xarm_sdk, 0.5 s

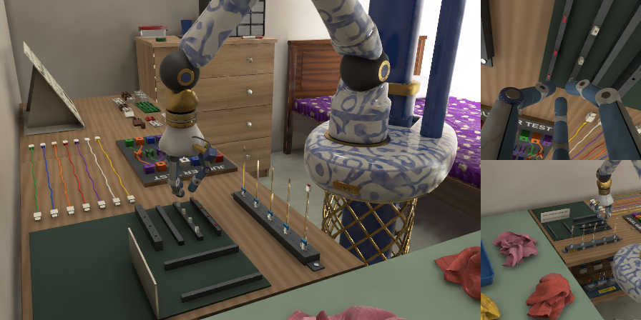R 434 -246 52, -11 -10 -99, 71 -70 -1, 16, tips 0 -16 146, 14 8 147, -13 8 146. Camera 1073 298 430, -79 -50 -36, -54 84 1
arm.set_servo_cartesian([434.5, -246.1, 51.5, -179.6, 8.3, 45.4])
arm.set_gripper_position(94)
arm.move_thumb(0.0, -16.2, 146.4)
arm.move_index(13.6, 8.0, 146.8)
arm.move_middle(-13.4, 8.0, 146.1)

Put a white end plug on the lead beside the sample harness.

arm.set_servo_cartesian([446.2, -256.4, 35.5, -186.4, 11.0, 33.5])
arm.set_gripper_position(97)
arm.move_thumb(0.0, -16.4, 146.5)
arm.move_index(13.9, 8.1, 146.9)
arm.move_middle(-13.7, 8.1, 146.3)
